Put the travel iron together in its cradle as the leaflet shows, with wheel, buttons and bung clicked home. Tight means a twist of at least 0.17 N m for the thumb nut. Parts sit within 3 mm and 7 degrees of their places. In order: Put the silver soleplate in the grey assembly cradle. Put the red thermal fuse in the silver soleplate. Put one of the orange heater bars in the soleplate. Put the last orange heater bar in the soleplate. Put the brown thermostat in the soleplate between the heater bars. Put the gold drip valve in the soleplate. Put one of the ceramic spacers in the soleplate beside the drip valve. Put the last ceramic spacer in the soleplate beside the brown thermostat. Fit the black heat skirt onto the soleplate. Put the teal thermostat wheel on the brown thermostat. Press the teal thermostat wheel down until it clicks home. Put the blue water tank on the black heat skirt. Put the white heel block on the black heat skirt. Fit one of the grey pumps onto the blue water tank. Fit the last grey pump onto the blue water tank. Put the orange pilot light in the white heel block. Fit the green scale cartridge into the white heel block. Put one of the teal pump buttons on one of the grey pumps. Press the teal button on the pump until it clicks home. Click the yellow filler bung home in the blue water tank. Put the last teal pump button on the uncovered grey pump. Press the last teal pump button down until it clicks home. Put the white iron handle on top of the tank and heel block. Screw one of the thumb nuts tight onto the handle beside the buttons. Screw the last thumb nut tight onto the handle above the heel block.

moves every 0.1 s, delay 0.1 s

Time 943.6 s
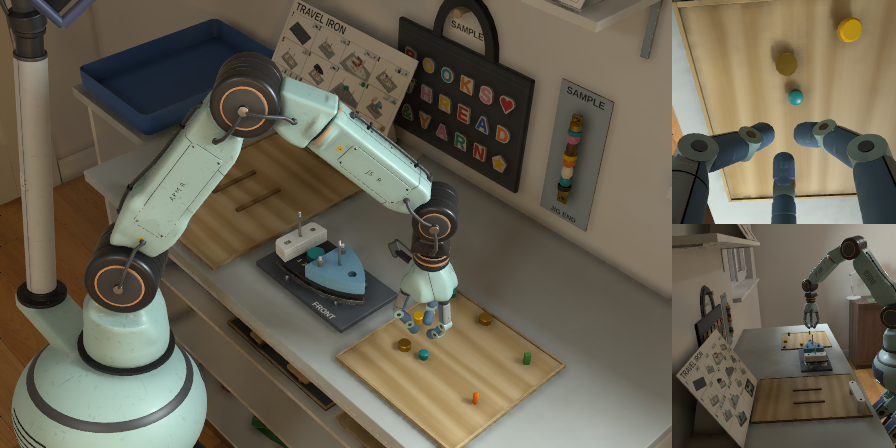C539 R545794537500600501599500510019t500483646i515509646m485508647e474686546

R539519460499505499500
R533518465499505499500
R522514477
R512511488500502499500
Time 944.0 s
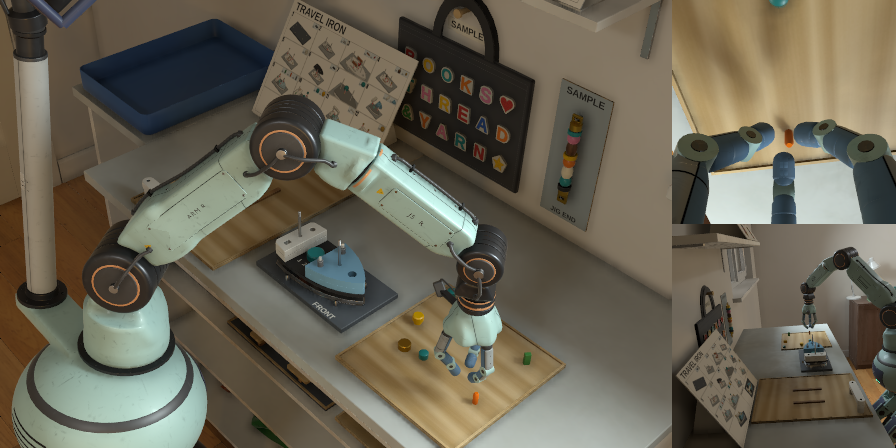C539 R560801521500600500600500503019t500483646i515509646m485508647e486698538

R505506495
hold
hold
hold
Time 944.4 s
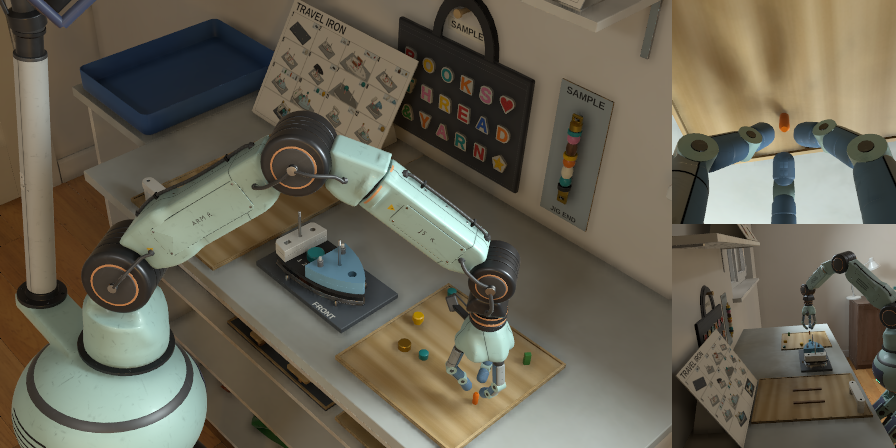C539 R562803519501600500600499502019t500483646i515509646m485508647e488700537

R500506501
R500512501
R500515501
R500514501
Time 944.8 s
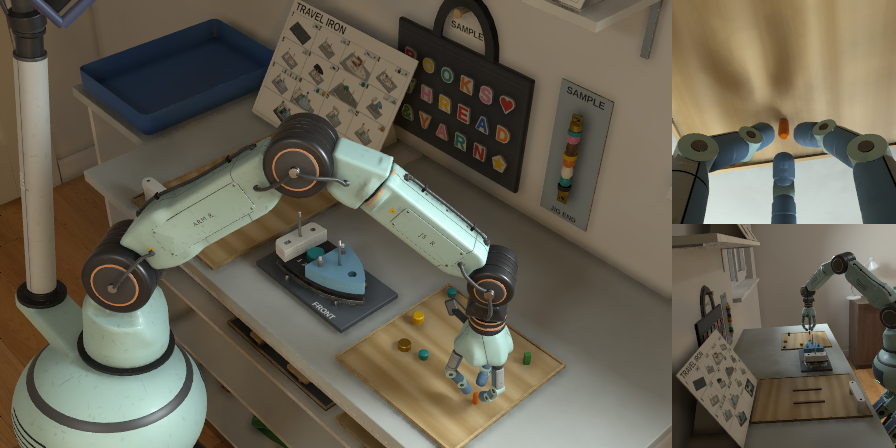C539 R562807519500600500600500502019t500483646i515509646m485508647e489701537

R500509500
hold
hold
hold
Rt500505500i496498500m504498500
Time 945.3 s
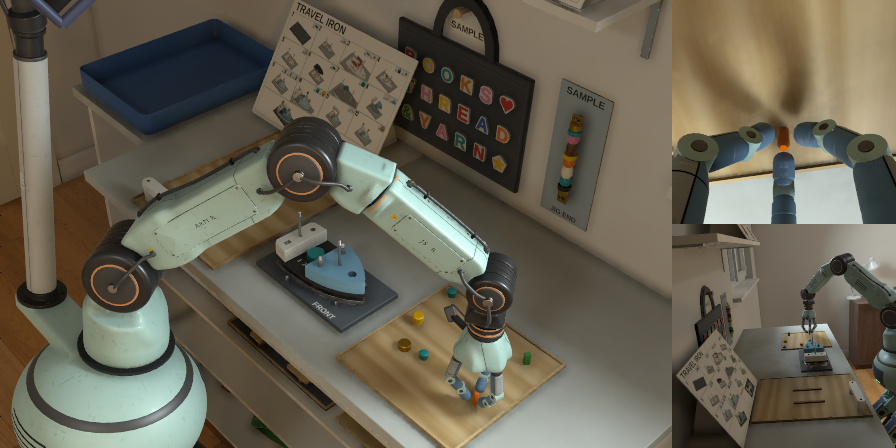C539 R562809519501600500600499502019t500483646i515509646m485508647e490702537

hold
Rt500505500m505498500
Rt500505500i496498500m505497500
Rt500505500i496498500m505497500
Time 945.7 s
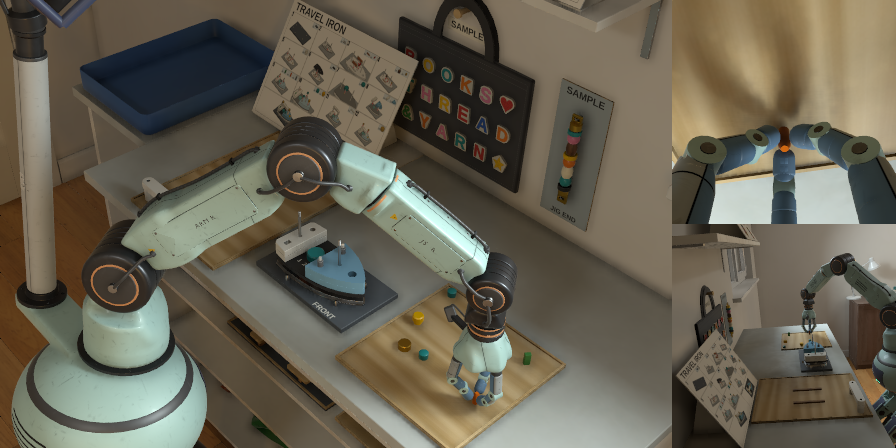C539 R562809519501600500600499502009t500489647i511507646m490506647e490702537

Rt500501500i498499500m501499500
Rt500503498i496498498m505497497
Rt500506496i492495495m509495494
hold
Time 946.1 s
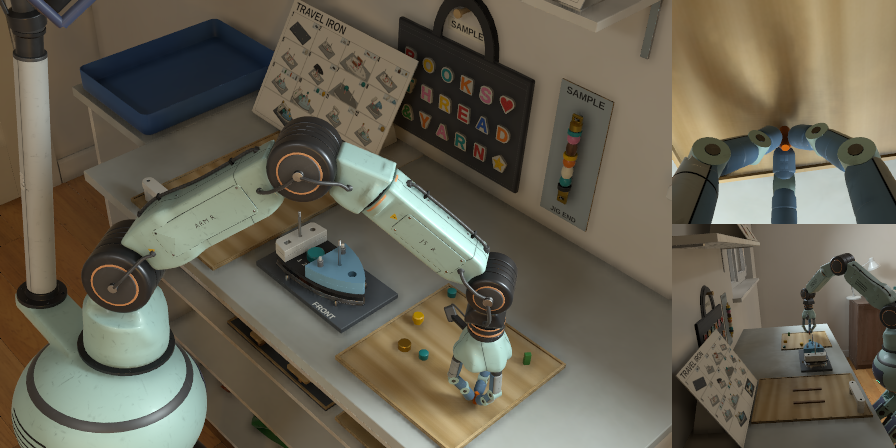C539 R562809519501600500600499502006t500490647i510506647m491505647e490702537

hold
hold
R498494503
R494487508
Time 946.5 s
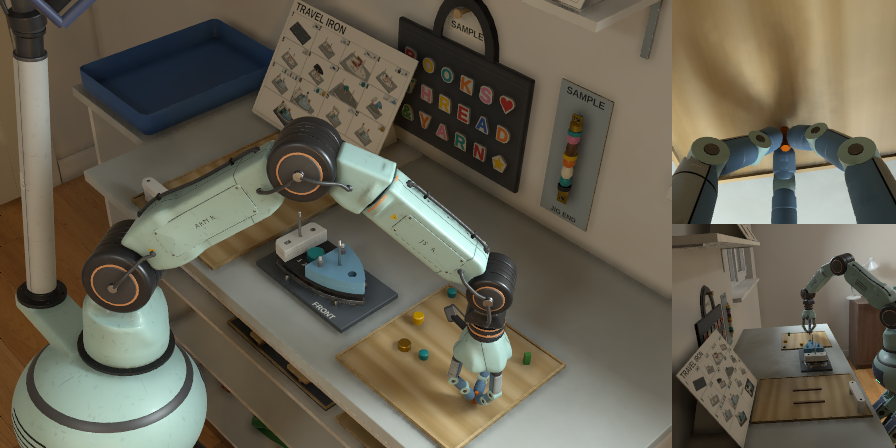C539 R562808520501600500600499502005t500490646i510506646m491505646e489702538

R486481519
R478478531
R470479541
R466482547
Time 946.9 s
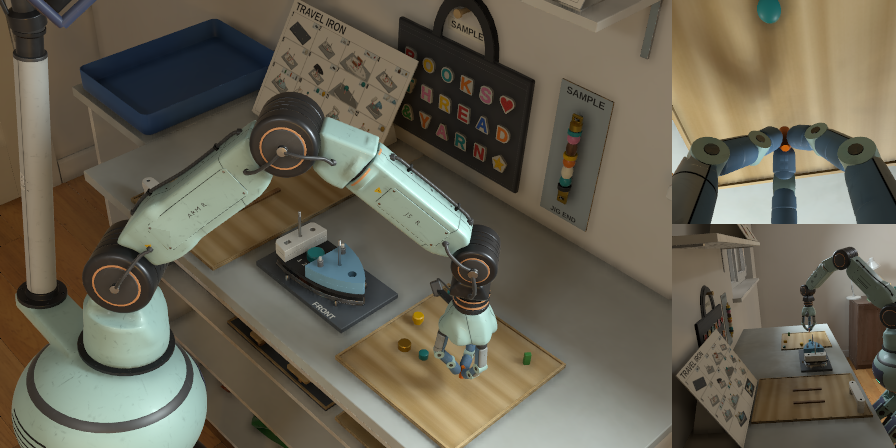C539 R553800532501600500600499502005t500490646i510506646m491505646e480691545

R465483549
R464483549
R464482549
R464482549501501501500
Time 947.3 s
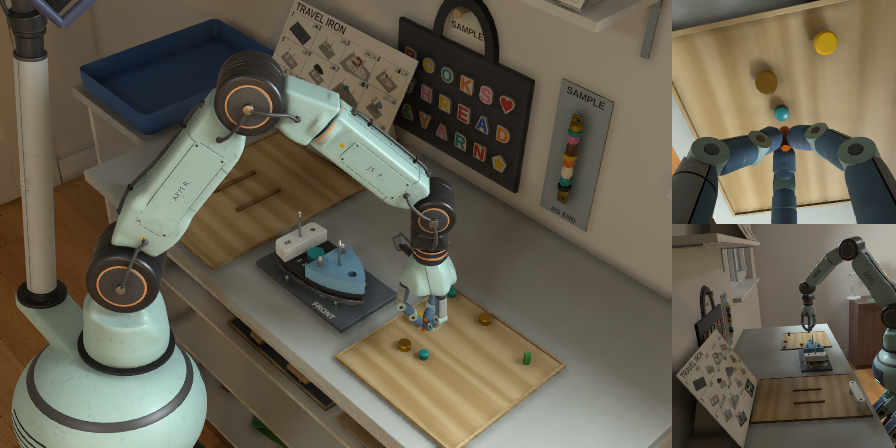C539 R536792556501600500600499502005t500490646i510506646m491505646e465681554

R464483549
R464483550
R465483549
R464483550
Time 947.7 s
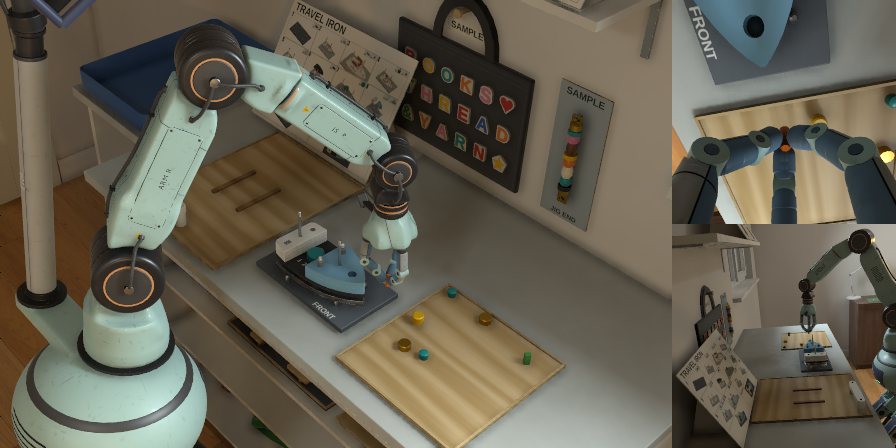C539 R520784578501600500600499501005t500490646i510506646m491505646e451674559

R465483549501501500500
R465482550
R464483550
R465483550
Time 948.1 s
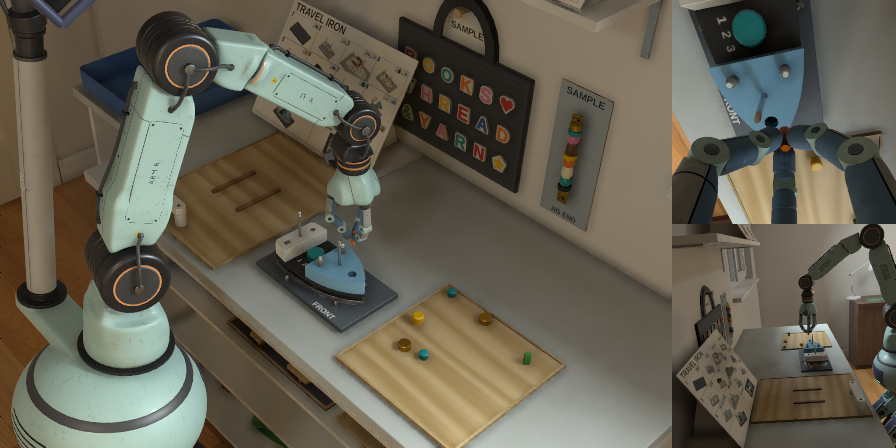C539 R507778596502600500600498500005t500490646i510506646m491505646e440670560

R466485549
R468490545i492496495m507495496
R474505536
R483522525
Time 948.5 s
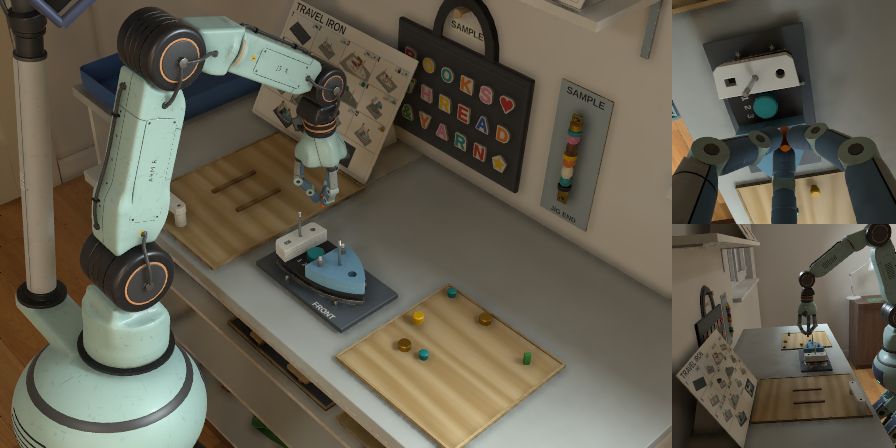C539 R493775615502600500600498500005t500490646i510505646m491505646e437670563

R492536513
R497541505
R500532501501501500500
R500519499
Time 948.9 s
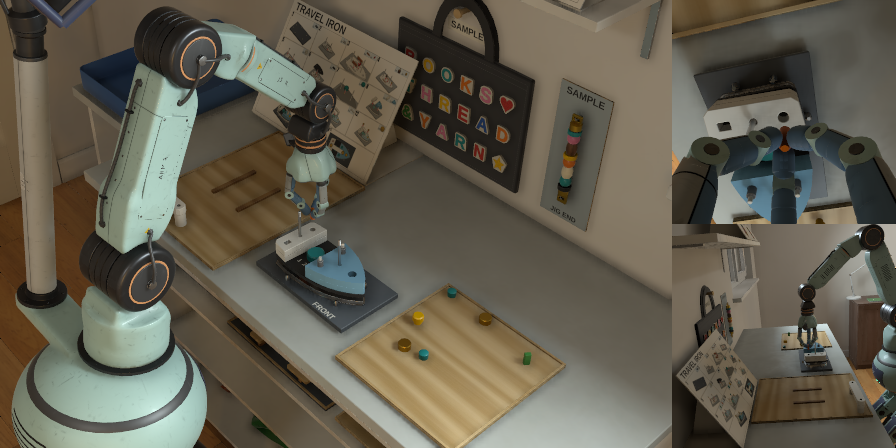C539 R491791619501600501600499499005t500490646i510505646m491505646e443674569

R500508499
hold
R500500500
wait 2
R500502500499500501500
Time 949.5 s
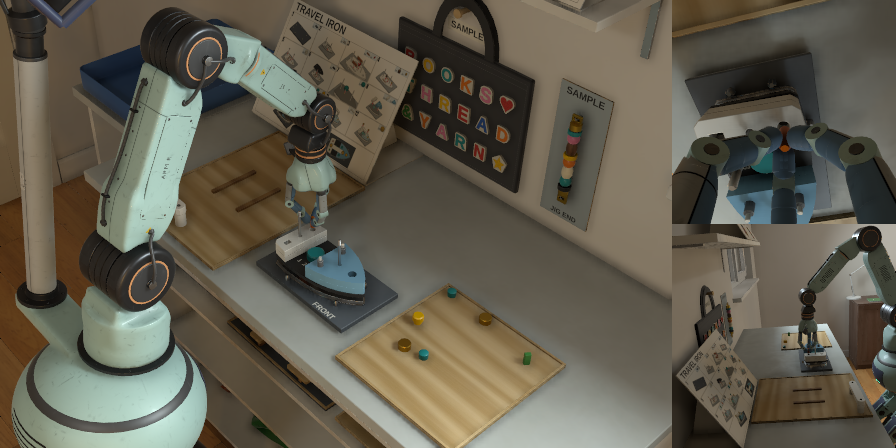C539 R491792619501600501600499499005t500490646i510505646m491505646e443674570

R500505500
R500505500
R500504500
R500504500
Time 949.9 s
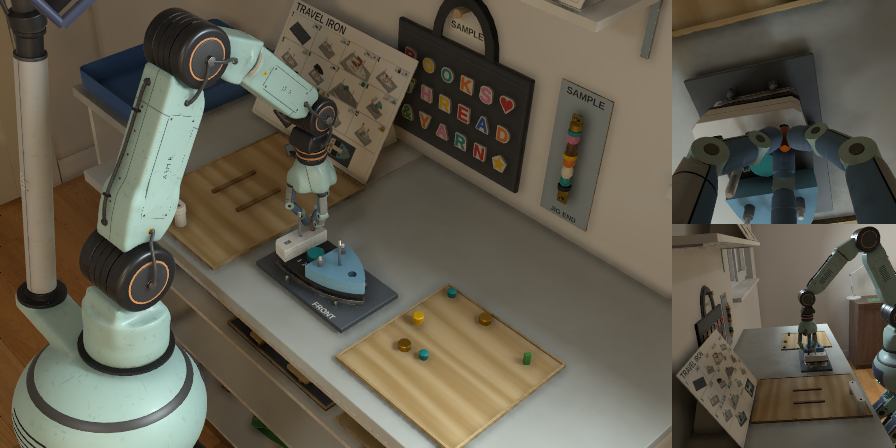C539 R491794619500600500600500499005t500490646i510505646m491505646e445675571

R500505500
R500505500
R500504500
hold
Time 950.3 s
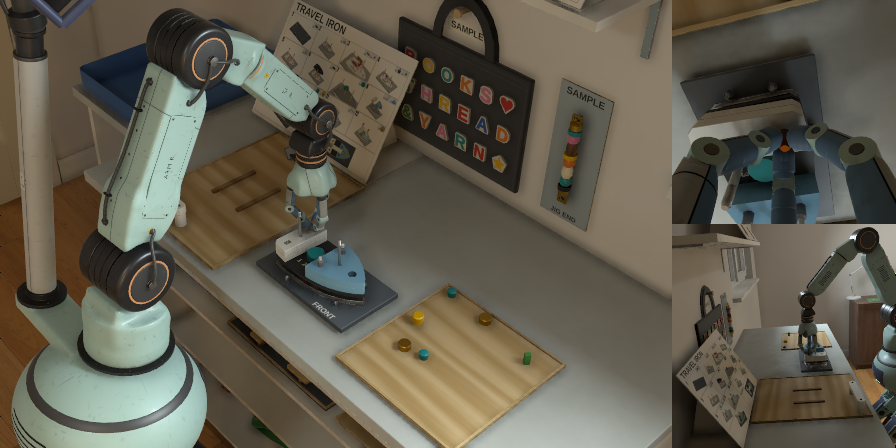C539 R491796619500600500600500499005t500490646i510505646m491505646e446675572

hold
hold
Rt500503498i496498498m504498498
Rt500501500i499500500m501500500
Rt500498500i502501500m498501500
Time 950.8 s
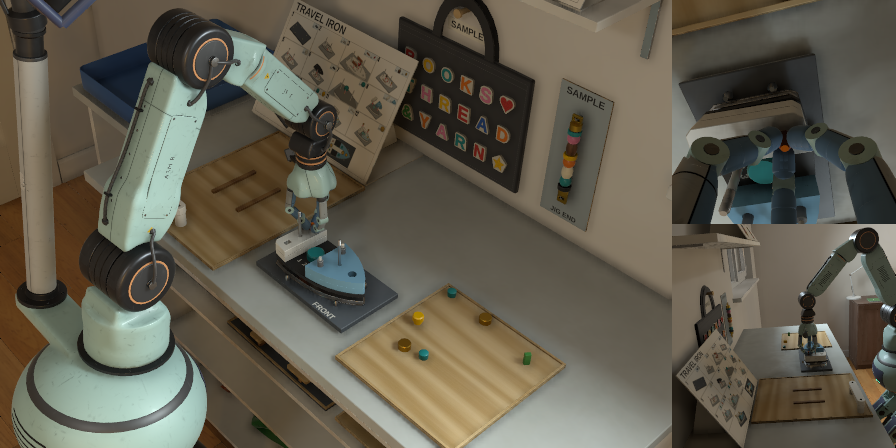C539 R491796619500600500600500499006t500489646i510506646m491505647e446675572

Rt500497500i502501500m498501500
hold
hold
Rt500499500m498501500
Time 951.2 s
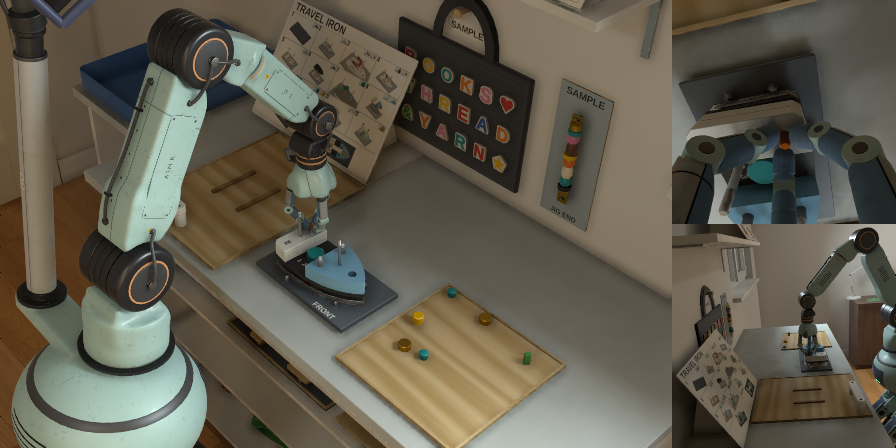C539 R491796619500600500600500499011t500486646i512507646m489506647e446675572

hold
hold
hold
R500491500t500496500i503502500m497502500
R501481500m497502500
